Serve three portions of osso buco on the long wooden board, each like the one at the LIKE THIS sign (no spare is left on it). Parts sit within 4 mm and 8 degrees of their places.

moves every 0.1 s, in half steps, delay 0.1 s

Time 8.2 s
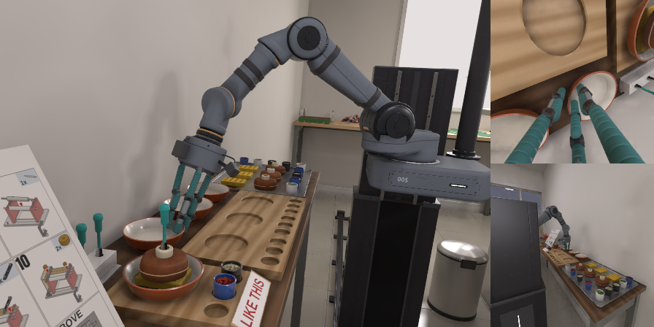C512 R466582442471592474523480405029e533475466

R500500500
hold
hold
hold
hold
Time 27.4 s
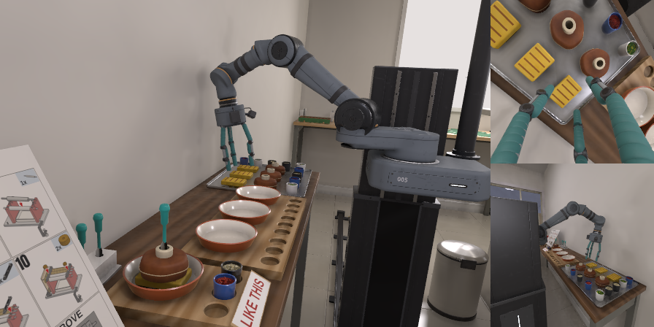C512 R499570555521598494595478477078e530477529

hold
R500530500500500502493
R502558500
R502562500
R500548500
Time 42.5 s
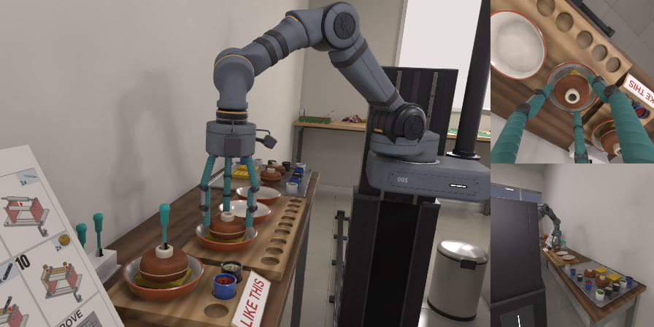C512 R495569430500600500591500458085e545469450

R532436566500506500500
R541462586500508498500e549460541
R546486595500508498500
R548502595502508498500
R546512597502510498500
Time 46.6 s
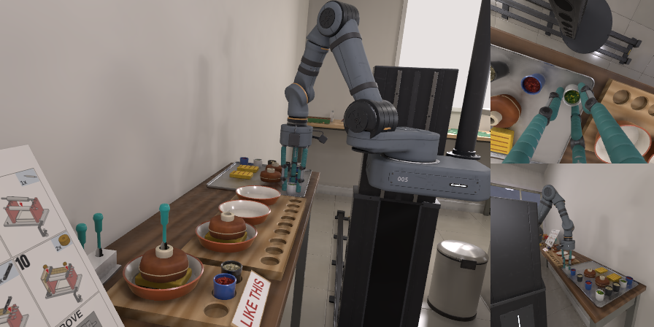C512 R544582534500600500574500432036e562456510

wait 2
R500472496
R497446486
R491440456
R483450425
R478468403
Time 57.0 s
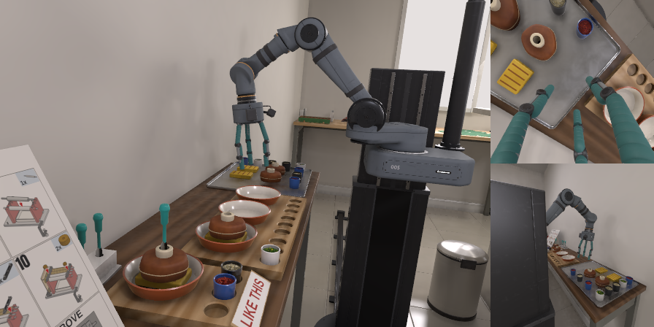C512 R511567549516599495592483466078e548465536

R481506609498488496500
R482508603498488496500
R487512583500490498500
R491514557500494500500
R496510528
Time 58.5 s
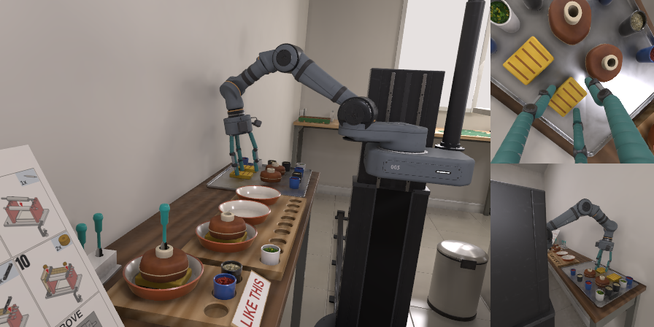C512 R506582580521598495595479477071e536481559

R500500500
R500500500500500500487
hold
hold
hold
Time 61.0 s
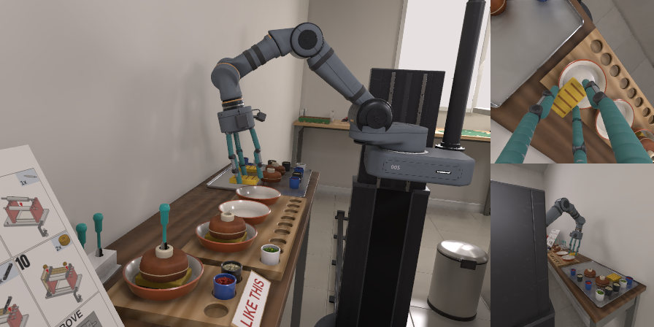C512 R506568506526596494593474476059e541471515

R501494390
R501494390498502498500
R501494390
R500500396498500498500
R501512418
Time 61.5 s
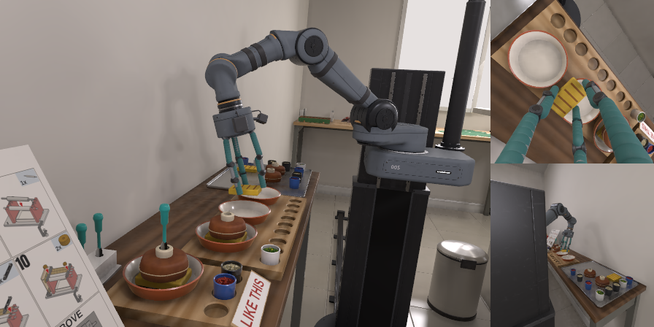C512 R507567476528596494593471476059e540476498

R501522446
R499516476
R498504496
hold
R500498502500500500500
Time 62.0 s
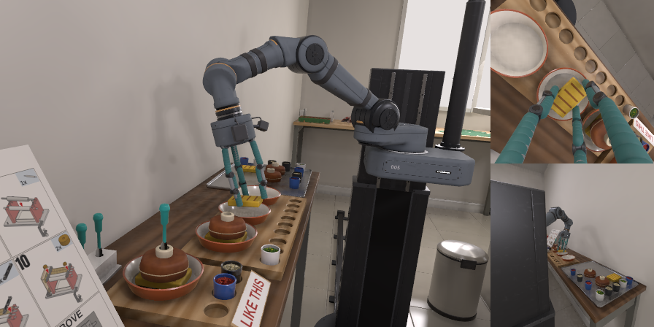C512 R507570466529596493593471476059e539481491

R500500500
hold
hold
hold
R498520502
R498540502500502500500
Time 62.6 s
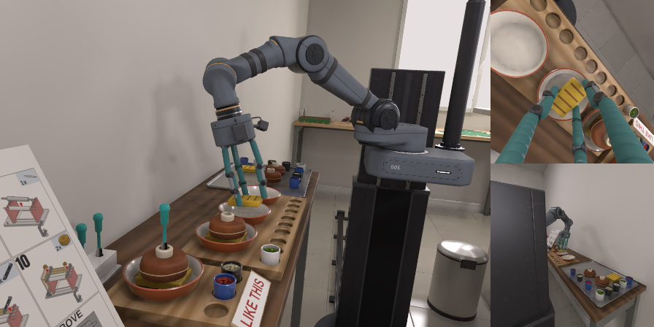C512 R507570466529596493593471476059e539482491

R498542500
R498530500
R500516500
hold
hold
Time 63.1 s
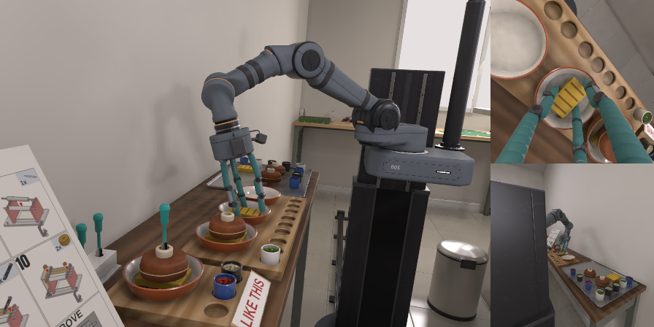C512 R507578466529596493592470475059e537485490

hold
hold
R500500498
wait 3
R500500500500500500510
hold
hold
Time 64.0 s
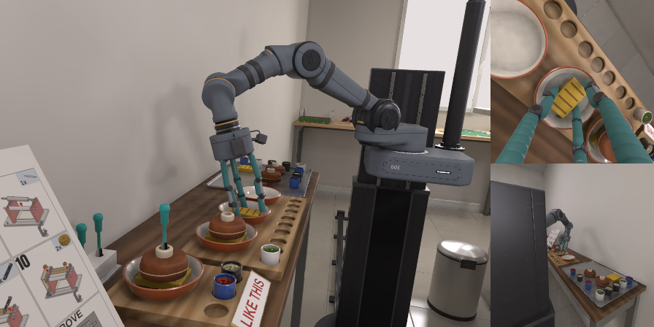C512 R507578466529596493592471475059e537485490

hold
hold
hold
R500488500
R500468500
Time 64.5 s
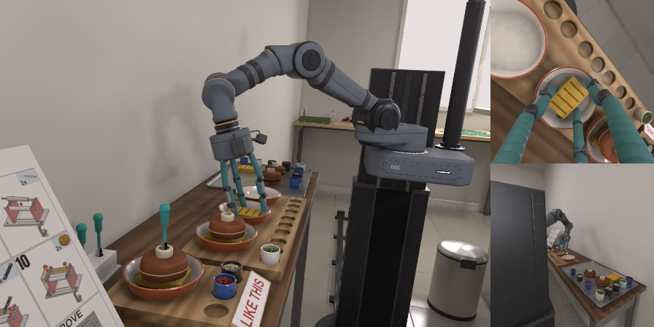C512 R507578466529596493592471475069e537485490

R501458516
R503462544
R502474574500500500509
R504488594e511470547
R504496604500498502500
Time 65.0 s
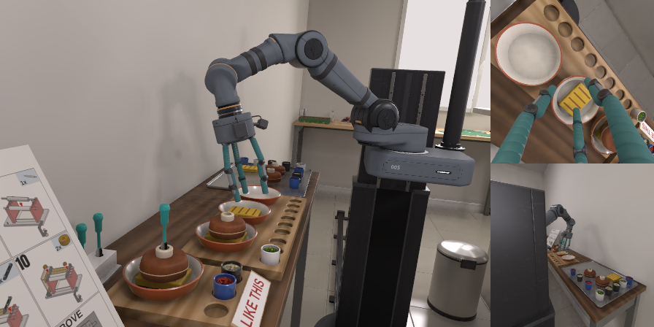C512 R507570477528596493593471475072e539478496

R506498604
R504500606
R502500606502500500500
R504500606502500502500
R506498604
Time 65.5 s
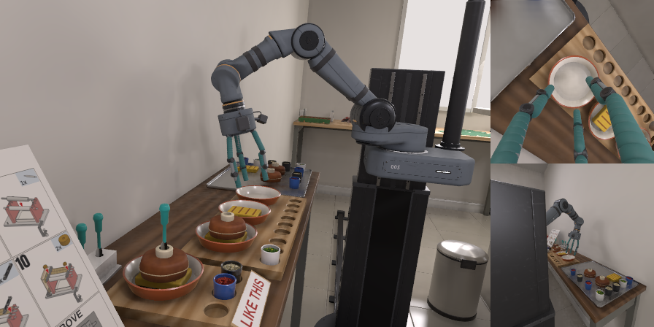C512 R508569506526596493593473476078e541472511

R504498606
R502500606502500502500
R504500606
R506498604502498502500
R504498604
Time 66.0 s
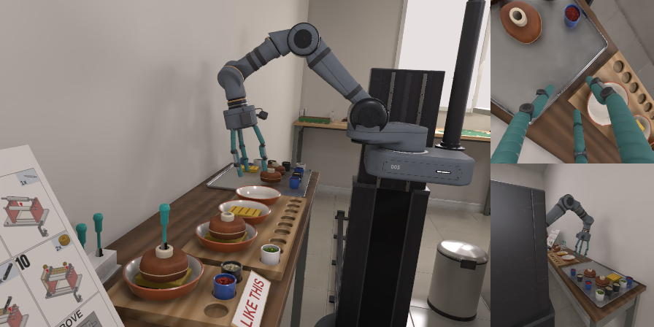C512 R509569535525597494594475476078e542469528

R502500606
R502500606502500502500
R504500604
R506498604502500502500
R504498606
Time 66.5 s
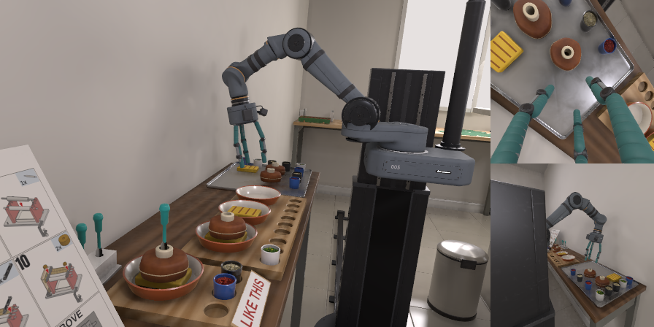C512 R510569564523597494594476476078e542470545

R502500606500500502500
R502500604500500504500
R504500604
R504500604502498502500
R504504592
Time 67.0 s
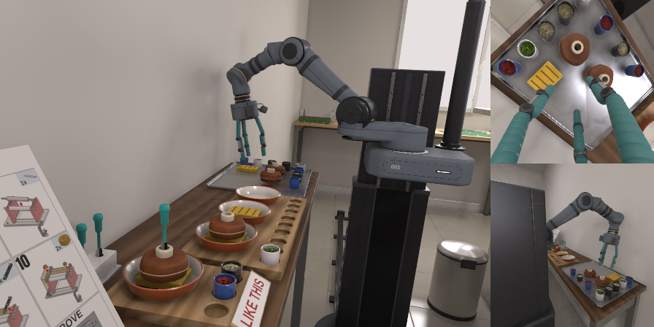C512 R511568593522597494595478477078e542474565

R502510568502500502500
R500512540
hold
hold
hold
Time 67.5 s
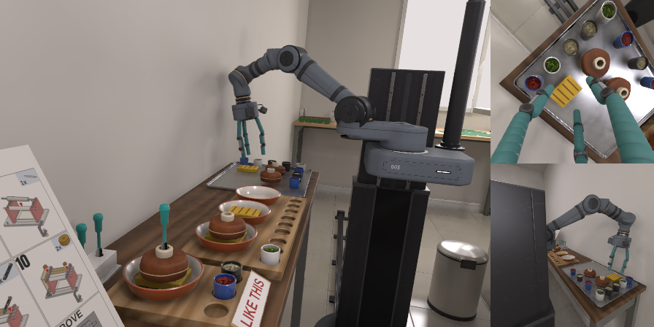C512 R512570606521598495595479477078e542480576

hold
R502528500500500500493
R502556502
R502562500
R500550500
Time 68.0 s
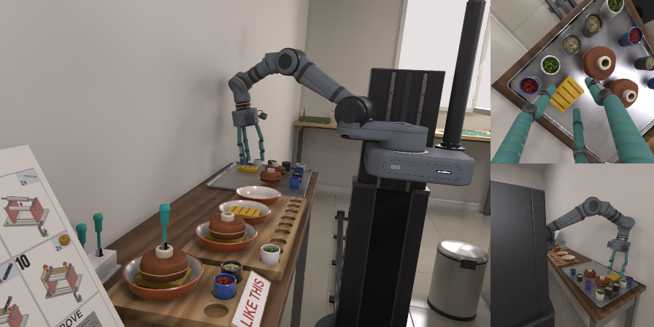C512 R512578606521598495595478477071e541482576

R500528500
hold
R500500500
R500500500500500500487
hold
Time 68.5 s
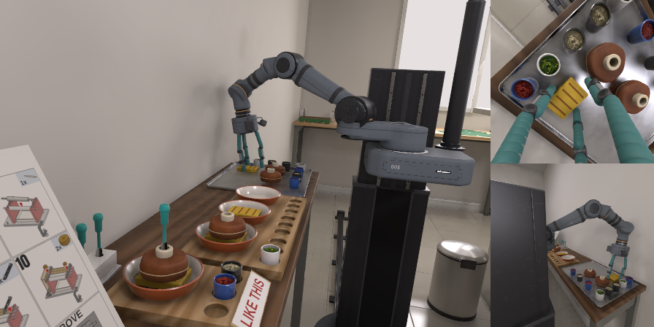C512 R512583606521598495595479477071e539485577

hold
hold
hold
hold
hold
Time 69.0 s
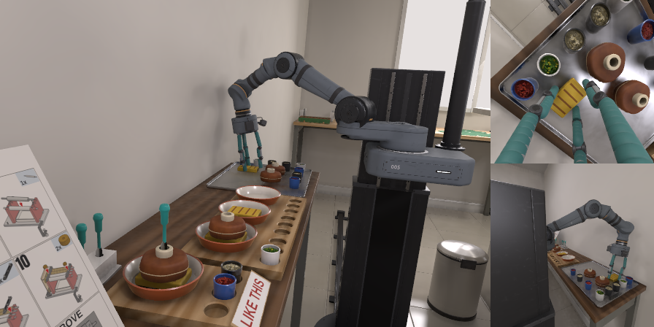C512 R512583606521598495595479477059e539485577

hold
R502474494
R501450480
R501444446
R505456414500500498500
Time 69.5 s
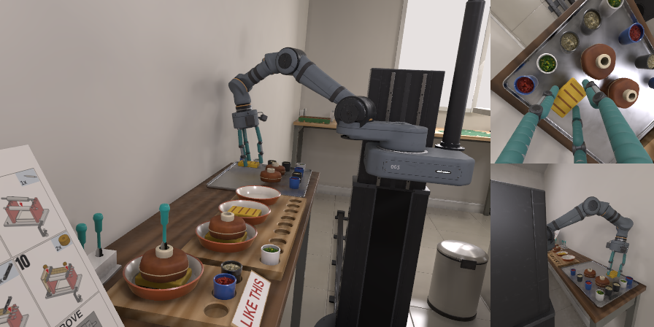C512 R512576603521598495595479477058e541482575

R504472394500500496500
R503484388498500496500
R505490387498502496500
R505492387498502496500
R505492387
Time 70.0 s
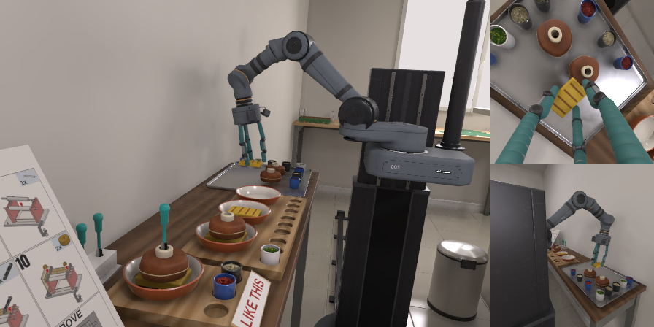C512 R513570574522597495594477476058e543471555

R505492387498500496500
R505492387
R505494387498500496500e506496428
R505494387500502496500
R505492387500502496500
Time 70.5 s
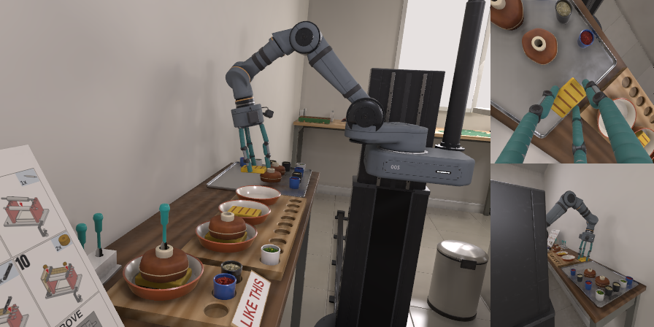C512 R515569543525597494594474476058e545467535

R503492390498500496500
R503492390
R505494387498500496500
R506498391
R503510416
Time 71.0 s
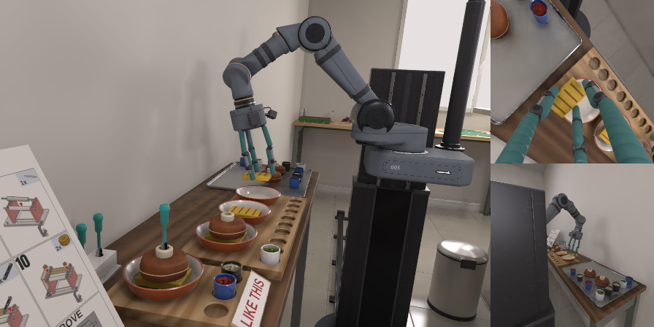C512 R516567512528596494593471476058e547466517

R501520448
R501516476
R500506494498502500500
hold
hold
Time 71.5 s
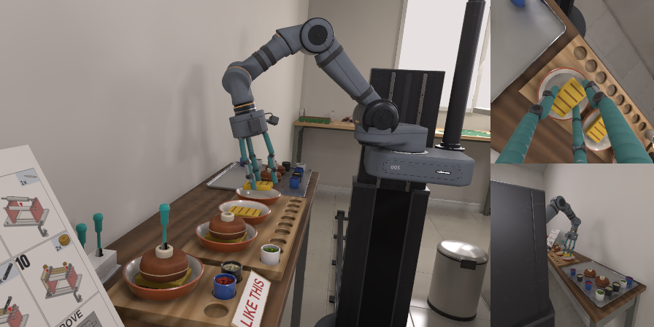C512 R517570502529596493592471475058e546468509

hold
hold
R500520500
R502540500
R502542500
R500530500
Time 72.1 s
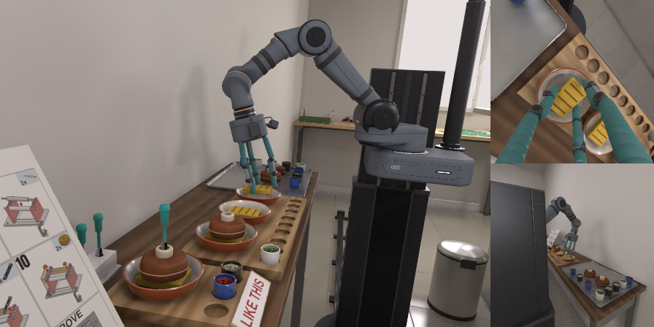C512 R517574502529596492592470475058e545470510

R500514500
hold
hold
R500500500500500500511
hold
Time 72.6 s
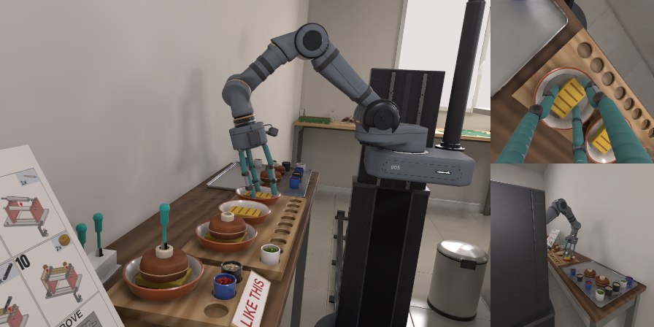C512 R517578502529596493592471475058e543472509

hold
hold
R500488502
R500466502
R503456518500500502500
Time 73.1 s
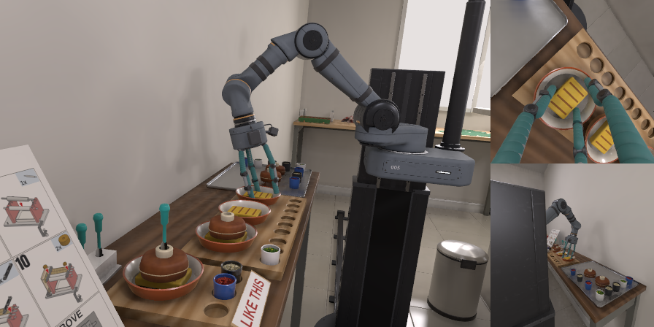C512 R517577502529596493592470475069e544471509

R509462546502502504500
R513478575502506508523
R516492597505506510500
R518498607505506510500
R518500607505508512500
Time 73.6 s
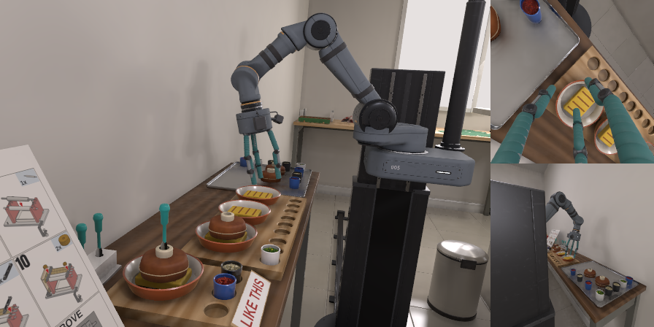C512 R519569517522597494593477472075e551463517

R518500607505508512500
R518500607507506512500
R518500607507508512500
R518500607507508510500
R518500607505508510500
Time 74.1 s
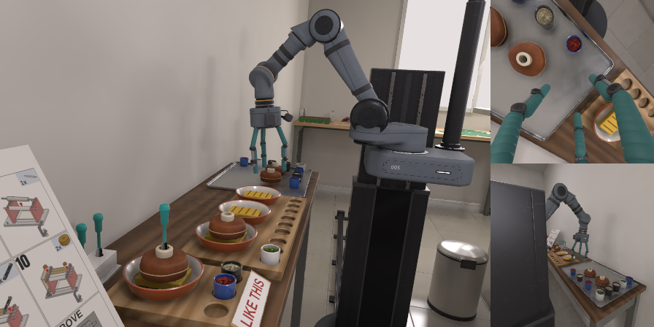C512 R524569547510599496593489465092e559458531

R518502607505508512500
R516506595505506510500
R512510569504504508500
R507512542
hold
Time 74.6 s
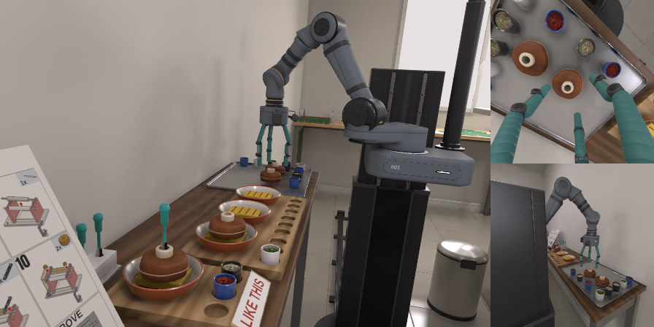C512 R529571573501600499591499459092e563458545

hold
R500500498502500500500
R500500500
hold
R500514500500500500496
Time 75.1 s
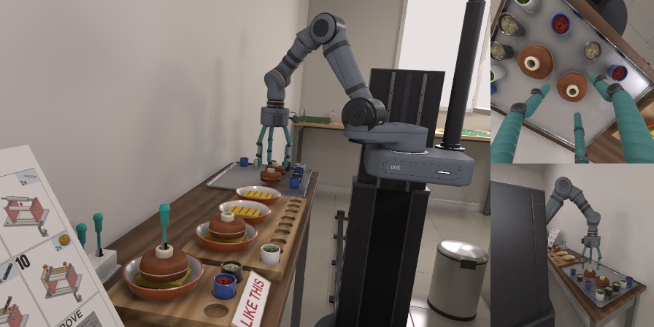C512 R529572575500600500591500459092e563458546

R500538498
R498552498
R498550500
R500534500
R502514500
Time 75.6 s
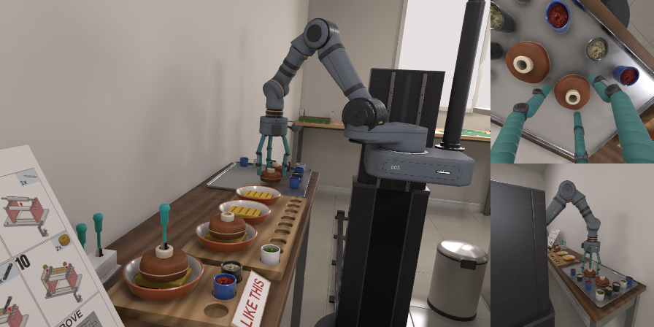C512 R529581575501600500591499458088e558462549

hold
hold
R500500500500500500487
hold
hold
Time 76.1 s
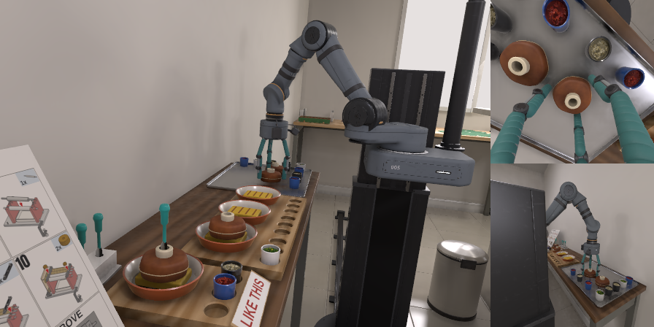C512 R529583574500600500591500459088e558463550

hold
hold
R500500500500500500497
hold
hold
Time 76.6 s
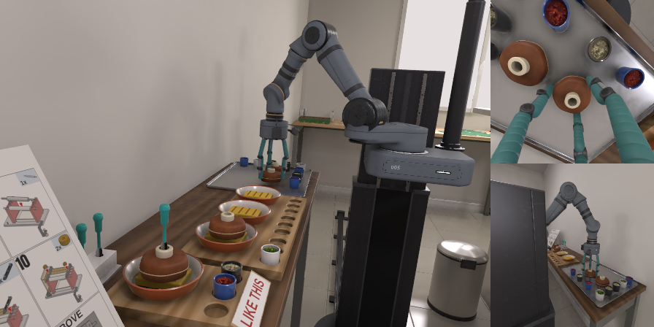C512 R529583574500600500591500459076e558463550

hold
hold
R498476494
R495452484
R489446455
R483456423
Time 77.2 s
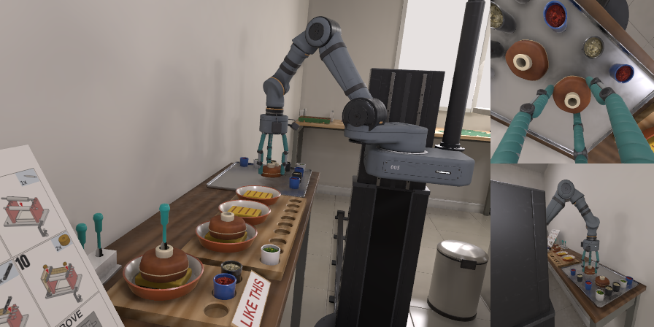C512 R528576572500600500591500458076e560460547

R478472403
R476486397
R476492397
R478494397
R476494395
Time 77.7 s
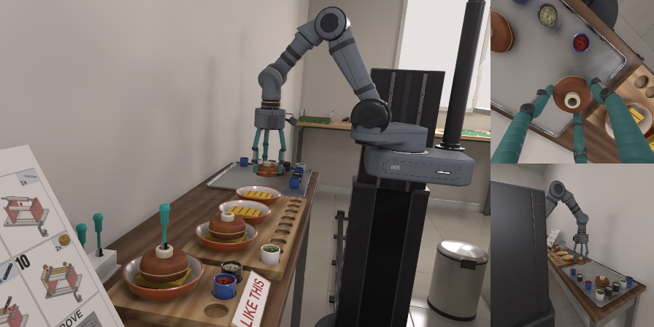C512 R522571545501600501591500458076e563457529

R476496395
R476496395
R476494397
R476494397
R476494397
